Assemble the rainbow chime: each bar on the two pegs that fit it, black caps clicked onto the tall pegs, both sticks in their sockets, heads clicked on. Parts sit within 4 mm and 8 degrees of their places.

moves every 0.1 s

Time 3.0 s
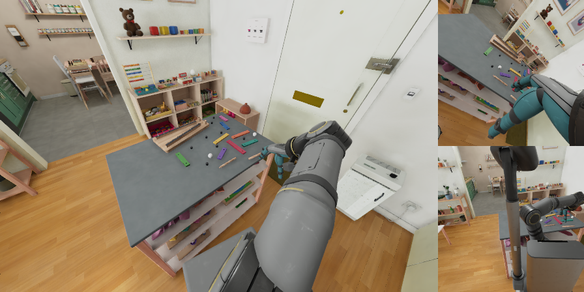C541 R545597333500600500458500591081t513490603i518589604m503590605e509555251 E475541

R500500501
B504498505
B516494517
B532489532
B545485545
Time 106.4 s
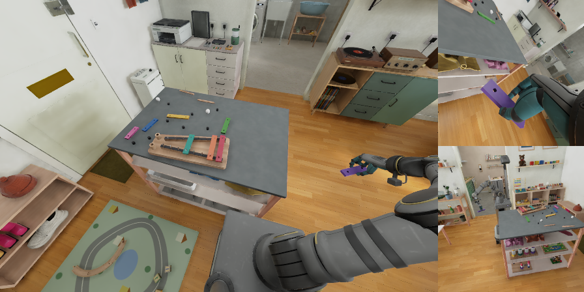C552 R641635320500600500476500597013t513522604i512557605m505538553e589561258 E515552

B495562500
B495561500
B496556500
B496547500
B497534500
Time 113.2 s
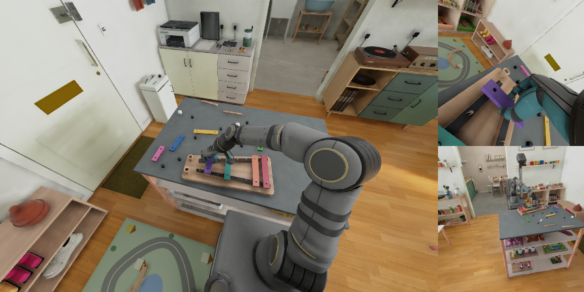C553 R487645336500600499401500515013t513522604i513557605m505538553e548557279 E515552

hold
hold
R498501499
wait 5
R500502500502498502500
R502502500503496504500
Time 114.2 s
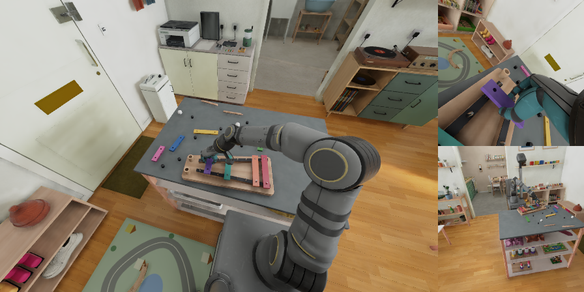C553 R487646336500600500401500514013t513522604i513557605m505538553e548557279 E515552

R502502500502496504500
hold
R498503500
R498505500
R498507500
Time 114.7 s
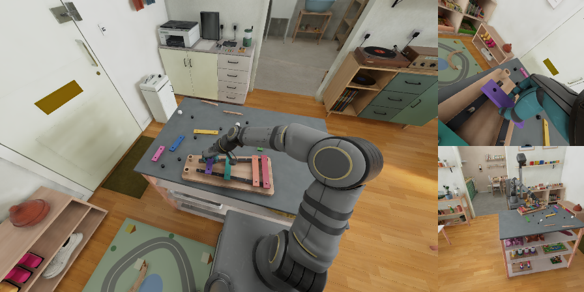C553 R488646336496600502401496511013t513522604i513557605m505538553e551558280 E515552

R499508499
R498509499t499514497
R499509499
R498508499
R499507500
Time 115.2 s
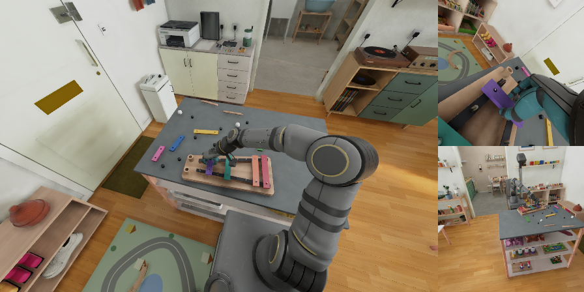C553 R488649336496600501401496511013t512522605i513557605m505538553e551559282 E515552

hold
hold
hold
hold
R499504499t501507498i501492498
R499506499t500499500i500499500
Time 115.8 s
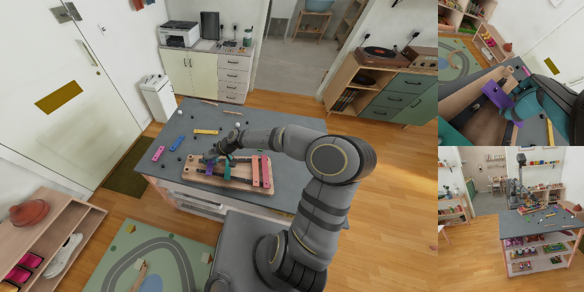C553 R488651336496600502401496511014t512522605i513557605m505538553e552560283 E515552

Ri500501500
R498502499t499499500i500502500
R497491499501500500500t499498500i500502500
R494481500
R480476505504501499500t500499500
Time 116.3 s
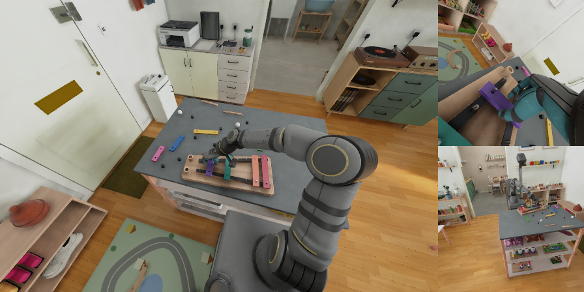C553 R487649336496600502401496511018t512519605i513560605m505538553e551559281 E515552

R462479511507502498500t500499500i500499500m500499504
R445488516510503498500t501499500i500499500m500500505
R437498518511504498500i501500500m500500505
R434505519512504498500t501500500i500501500m500500505
R432509519512505497500m500500502
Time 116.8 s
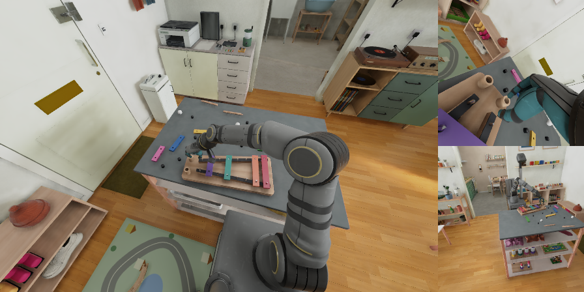C553 R467644343499599515401497514018t513518605i513560605m505538558e538560284 E515552

R432510520513505497500m500499503
R431510519514505496500m500499503
R432510519514504496500
R431510519514504496500
R432511520513504497500
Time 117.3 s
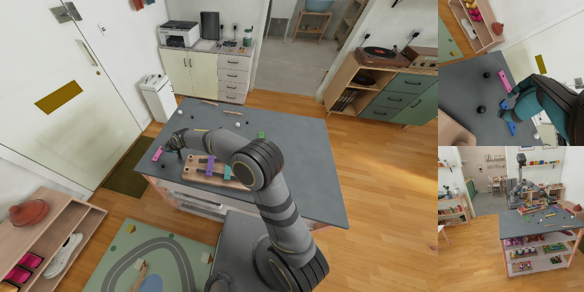C553 R439647353506594533402499520018t513518605i513561605m505536562e512569285 E515552

R433513520512504497500
R440515518511504497500
R450518514509503497500
R465520509507502498500
R479520506
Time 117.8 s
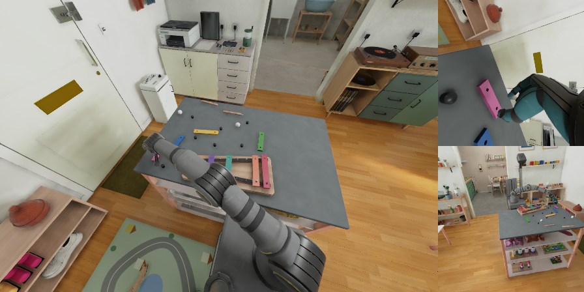C553 R416652360512588545403500525018t513518605i513561605m505536562e492592283 E515552

R490515504
hold
R498504502501501500500
R498503501
hold
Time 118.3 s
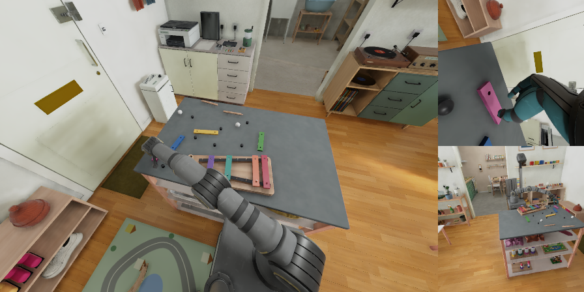C553 R414655361512587547403500526018t513518605i513561605m505536562e490597283 E515552

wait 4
R498502501
hold
hold
R498509500t500494500i500505500
R498515500500501499500i500506500
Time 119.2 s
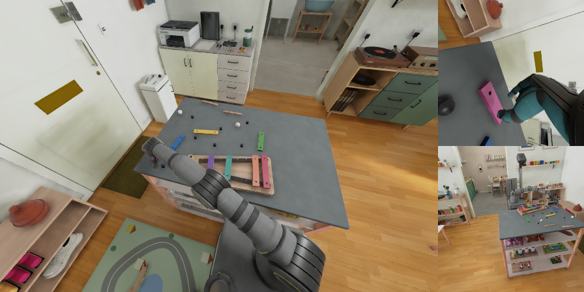C553 R415657361513587547403500526022t513516605i513563605m505536562e490597283 E515552

R498519500
R497518500i500502500
R497516500
R497514500
R498509501
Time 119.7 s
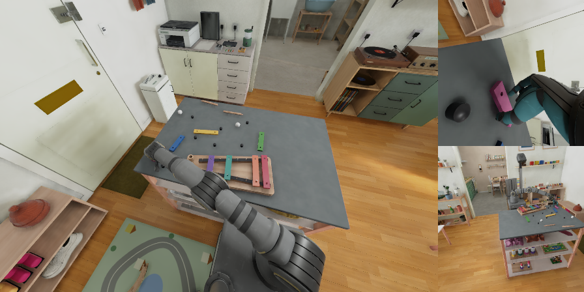C553 R415663361513587547404500527027t513512605i513566605m505536562e489601283 E515552

hold
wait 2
Rt500506500i500495500
hold
Ri500495500
Rt500505500i500495500
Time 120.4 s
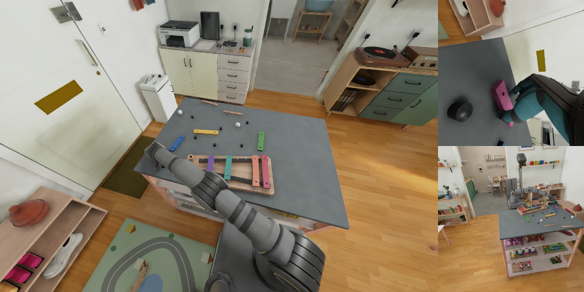C553 R415664361513587547404500527020t512517605i513562605m505536562e489602283 E515552

Rt500505500i500495500
Rt500505500i500495500
Rt500505500i500494500
Rt501503499i501497499
Rt501508498i501491498m500500498
Rt502513496i502487496m500500497
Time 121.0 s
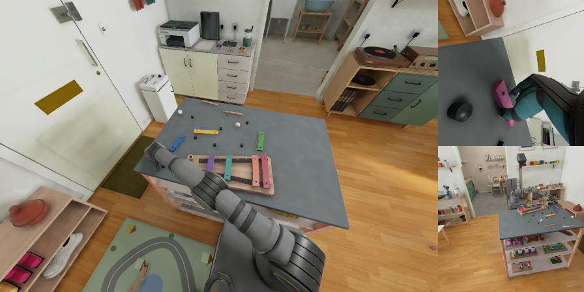C553 R415664361513587547404500527013t512521605i513558605m505537561e489602283 E515552

R498497500t501508498i501492498
R499488499t501506499i501494499m500500497
R508477496500499500500
R524471490500498500500m500500497
R541471484500497500500
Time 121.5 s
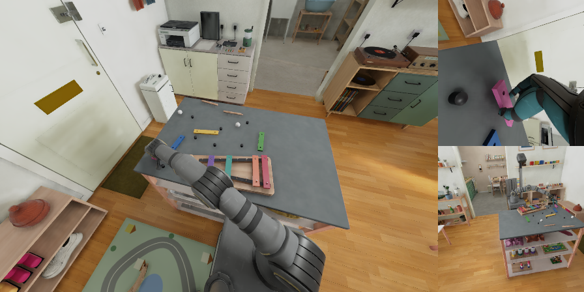C553 R420656359512587547403500526013t513521605i513558605m505537557e491592282 E515552

R553476478499497500500t500507498i501492498m500500497
R559481474499496500500t500509498i501491498
R561485472499496499500t500510497i501489497m500500498
R561487472500495499500t501512497i502488497m500501498
R560488472499495499500t501513496i502487496
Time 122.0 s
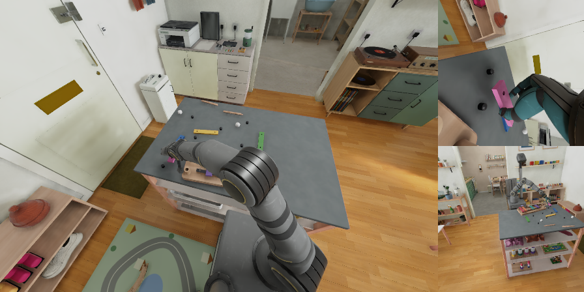C553 R445647349509587548402499520013t512522604i513557605m505537554e509565276 E515552

R558489472499495499500t501514496i502486496
R555489474499495499500
R552492476500496499500t502514496
R548496479500497499500
R541502482500498499500
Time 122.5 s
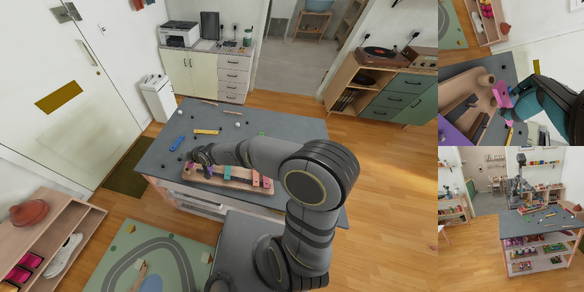C553 R470643338506587548401499513013t513522604i513557605m505538553e533553271 E515552

R528509487
R515513492499499499500
Rt501511497i502489497
Rt500506499i501493499
Ri500494499
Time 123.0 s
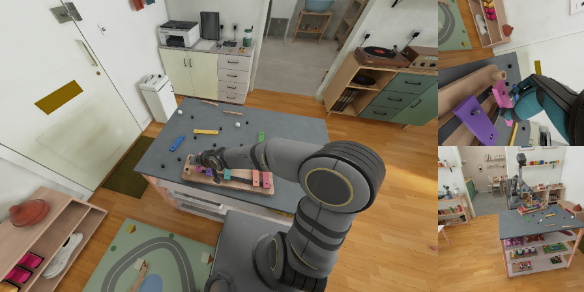C553 R476645336506588548401500512014t513521604i513558605m505538553e540552270 E515552

hold
Rm500500501
hold
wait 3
R498505499502498500500
R499506498503496500500
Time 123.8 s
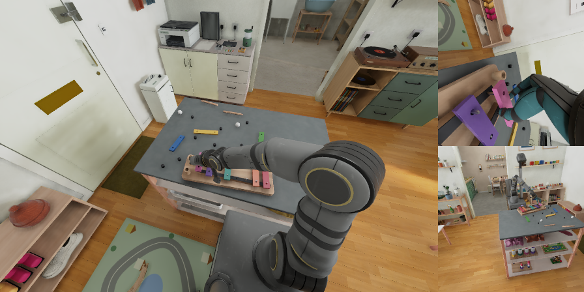C553 R476645336506588548401500512014t512521604i512558605m505538554e540552271 E515552

R499507498
R498507499
R497508499
R496509499
R496510499
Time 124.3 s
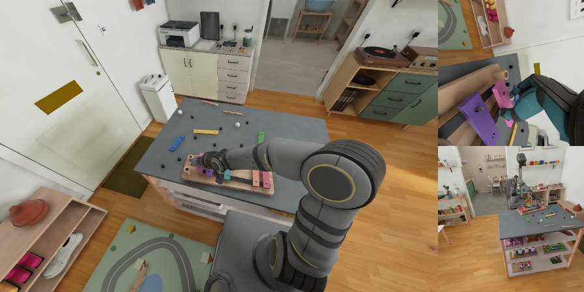C553 R477647336504586550400499509014t512521604i512558605m505538554e542553272 E515552

R496511499
R497511499
R496511499
R497510499
R496510499
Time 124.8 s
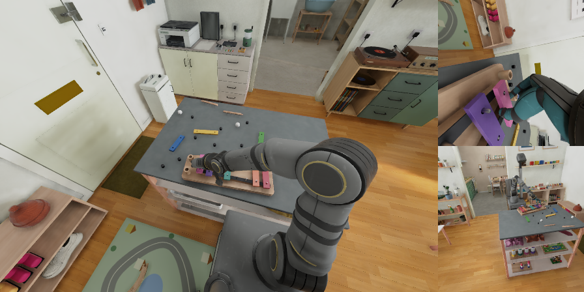C553 R477650335504586550400499509014t512521604i512558605m505538554e540553274 E515552

hold
hold
hold
hold
hold
R497506499t499505499i501495499
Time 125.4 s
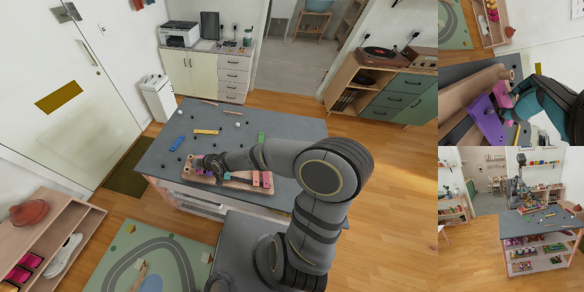C553 R477651336504586550400499509014t512521604i512558605m505538554e540554274 E515552

R497507499t500502500i501498500
Rt500499500i500501500
R496504499i500501500
R496495499t500498500i500502500
R494486501500501499500t500498500
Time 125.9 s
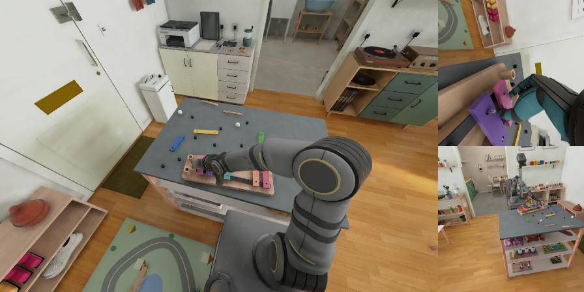C553 R477651335504587550400499509017t512520605i512560606m505538554e540554274 E515552

R485481512500503499500
R473482523499505500500m500499503
R461490535497507500500m500500505
R456499542497509500500m500500505
R454506545497510500500m500500505
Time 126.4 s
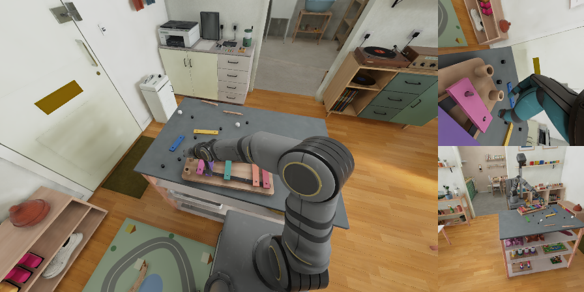C553 R467644346507588547401499516018t512518605i513561606m505537558e532555276 E515552

R454510547498511500500m500499503
R455511547497512500500i500499500m500500502
R455511547497512500500m500500501
R455512547497511501500m500500501
R456514546498510501500
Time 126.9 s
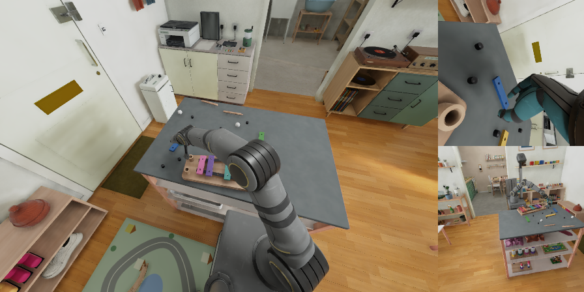C553 R449647367515590541405501532018t512518605i513560606m505537562e511571286 E515552

R462517540499508501500
R469519532499507501500
R480519521
R488518512500503501500
R495513506
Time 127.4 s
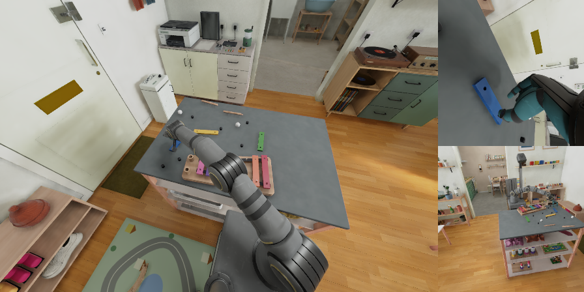C553 R438654379517591538409501541017t512518605i513560606m505536562e501593293 E515552

R498508502500501501500
hold
hold
hold
R498507499t500498500i500502500
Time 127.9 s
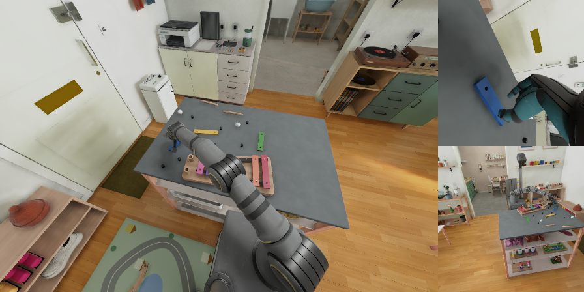C553 R437655380517591537409500541018t512518605i513560606m505536562e501595293 E515552

R497512498500501500500t500494500i500506500
R497517498
R498517498
R499517499
R499515499t501499500
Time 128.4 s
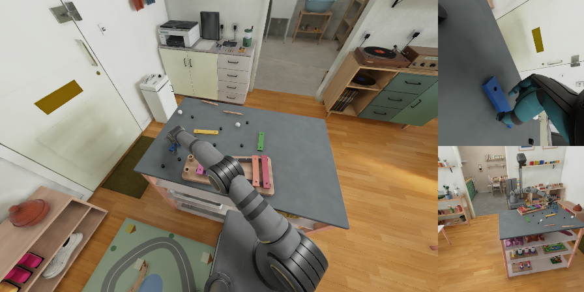C553 R437662379517591537409500542026t512513605i513566606m505536562e500597293 E515552

R498511500
hold
R498503500
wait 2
Rt500503500i500496500
Rt500505500i500494500
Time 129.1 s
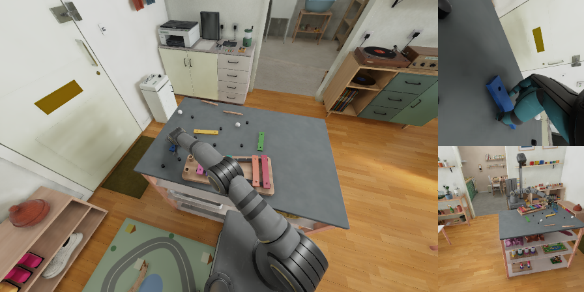C553 R437663379517591537409500542026t513513605i513565606m505536562e500599294 E515552

Rt500505500i500494500
Rt500505500i500493500
Rt500505500i500493500
Ri500493500
Rt500502500i500496499
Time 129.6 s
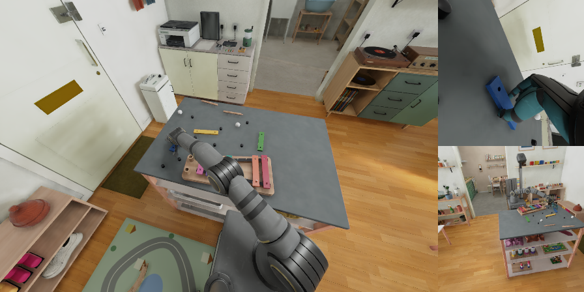C553 R437663379517591537409500542016t513519605i512557606m505536562e500599294 E515552

Rt500505499i501492498
Rt501512497i502488496m500500498
Rt502516496i503484495m500500497
R498500499t501511497i502489497
R499492499t501507498i501494498m500500497
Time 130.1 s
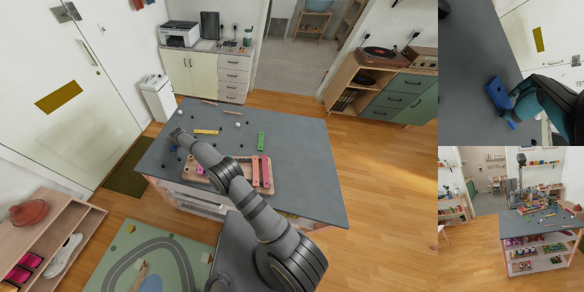C553 R437663379517591537409500542014t513519604i513555605m506537560e500598294 E515552

R501481497500499499500
R512470490500497499500t501507499m500500497
R524466481500496500500
R538469471499494500500
R546476463499493500500t501509498i501491498m500500498
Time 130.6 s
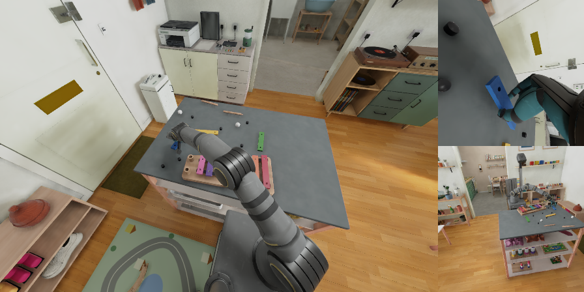C553 R444652374515591538408499539015t513519604i513555605m506537556e506581291 E515552

R551483459499492499500t501510498i501490498m500500498
R553487456500492499500t500512497i501489497
R553488456500492499500t501513497i502487496m500501498
R552489456500492499500t501514497i502486496
R551489458499492499500t501515496i502485495
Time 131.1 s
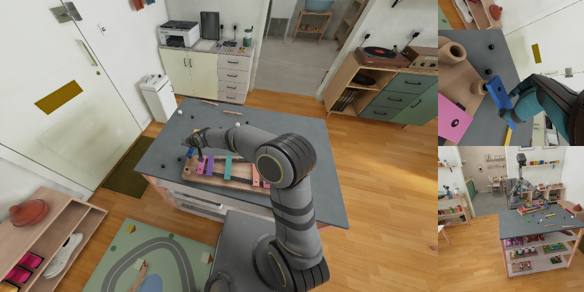C553 R467645357511591540404499528014t513519604i513555605m506537553e528560282 E515552

R550490459499492499500
R549490461499492499500e564486475
R548491462500493499500
R545496465499494499500
R541503469499495500500
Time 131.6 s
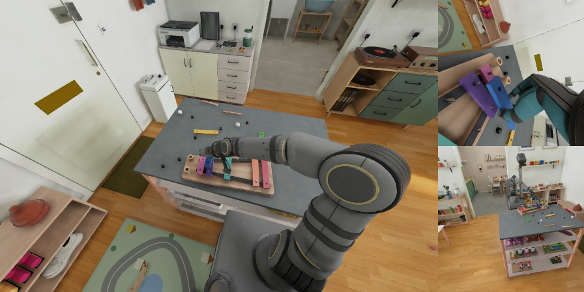C553 R489641340507591540401500517014t513520604i513555605m506538553e550552269 E515552

R531509477500495500500
R518513485
R507513493500498500500t501513497i502487496
R501509497t500508499i501492498
Rt500506499i501493499
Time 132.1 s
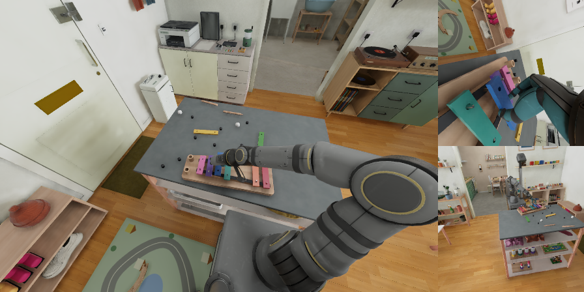C553 R498645333505591541401500512015t513519604i513555605m506538553e560554266 E515552

Rt500507499m500500501
Ri501493498
hold
hold
hold
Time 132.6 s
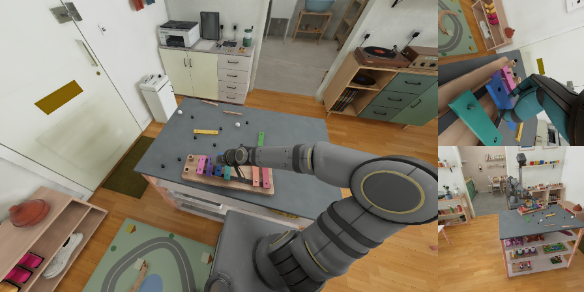C553 R498645333505591540401500512015t513519605i513555605m506538554e560554266 E515552

R498500499
hold
hold
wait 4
R497502500500499501500
R496503500
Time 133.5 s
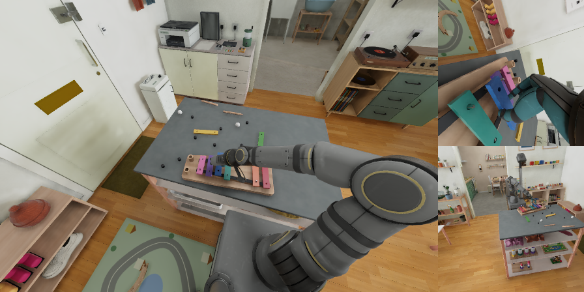C553 R498645333504591540401500512015t513519605i513555605m506538554e561554266 E515552

R496504500500499501500
R497504500
R497505500
R498506500
R498507500
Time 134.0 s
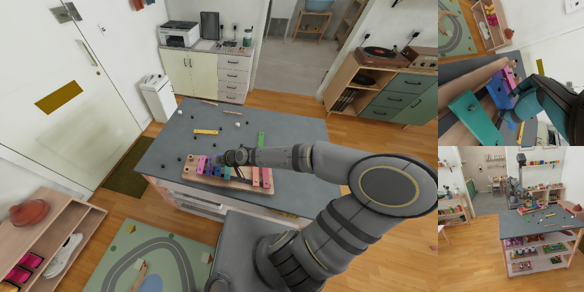C553 R497647334504591540401499511015t513519605i513555605m506538554e562555268 E515552

R498508499
R498509499
R498509499
R498508499
R498507499
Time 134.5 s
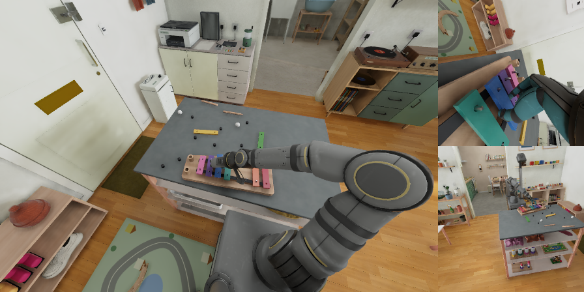C553 R497650334504591540401499511015t513519605i513555605m506538554e562556271 E515552

hold
hold
R498502500
hold
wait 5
R498501500500501500500
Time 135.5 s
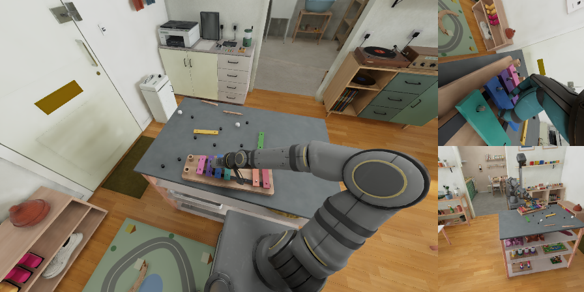C553 R497651334504591540401499511015t513519605i513555605m506538554e562556272 E515552

hold
hold
R498502500495500501500
R498504501491500501500
R498504501491500501500
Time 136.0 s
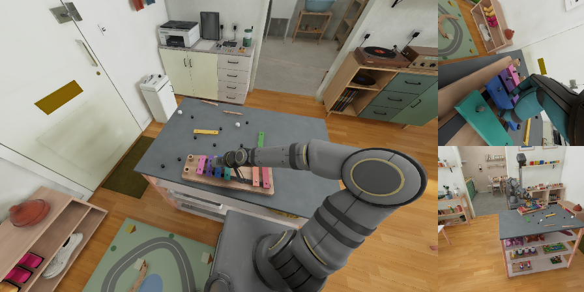C553 R497651334503594535401499512015t513519605i513555605m506538554e562557272 E515552

R498503500
hold
hold
Rt500506499i501495499
Rt500502500i500498500
R498502500t500499500i500501500
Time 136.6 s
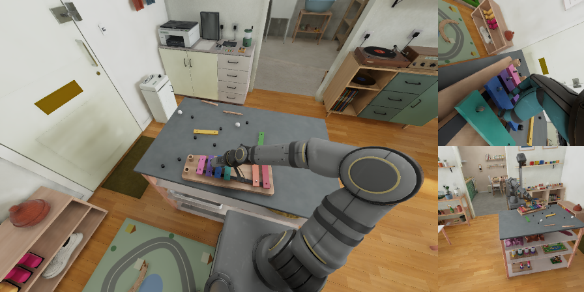C553 R497652334503595532401499512016t513518605i513555606m506538554e562557273 E515552

Rt500499500i500501500
Rt500498500i500502500
Rt500498500
hold
R498501499t500500499i500502500m500500501
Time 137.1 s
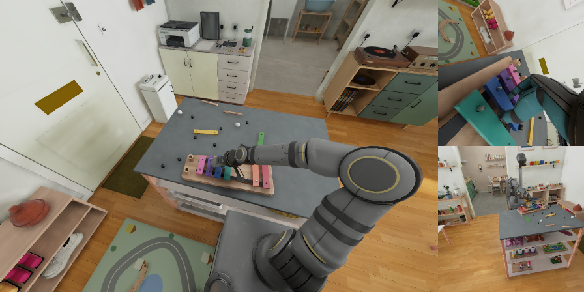C553 R497652334503595532401499512020t513516605i512558606m506538554e562558274 E515552

Rt500501500
hold
R498499499
R498491500499501500500
R497482503498503500500
